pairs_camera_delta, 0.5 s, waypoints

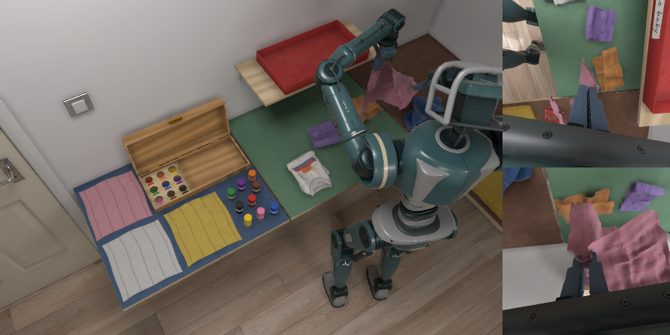R 678 -329 1686, -43 4 90, -73 57 -38, 9. L 476 -384 1574, -2 54 84, -18 -83 53, 2. Base. Camera 1570, 2 -54 -84

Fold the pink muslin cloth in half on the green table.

R: position x=+0 y=+0 z=+0 grip=-4 | L: position x=-1 y=+0 z=+0 rotation rx=+0.1 ry=+0.0 rz=-0.1 grip=-2 | base forward=+0 left=+0 turn_left=+0.0
